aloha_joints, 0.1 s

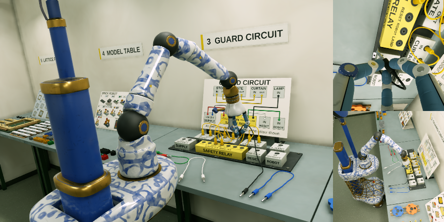R joints -2 34 -25 99 23 40 -20, 568 -148 896, 19 -5 -98, 95 -23 20, 12, tips 0 -17 145, 12 3 146, -13 3 147. Torso joints 500. Base. Camera -553 -697 1322, 73 64 -24, 63 -77 -12
[-0.035, 0.600, -0.432, 1.720, 0.397, 0.697, -0.353, 0.09, 0.000, -0.017, 0.145, 0.012, 0.003, 0.146, -0.013, 0.003, 0.147, 0.500, 0.000, 0.000, 0.000]

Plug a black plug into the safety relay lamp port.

[-0.038, 0.605, -0.383, 1.757, 0.449, 0.505, -0.379, 0.00, 0.000, -0.017, 0.145, 0.004, 0.002, 0.142, -0.004, 0.002, 0.143, 0.500, 0.000, 0.000, 0.000]
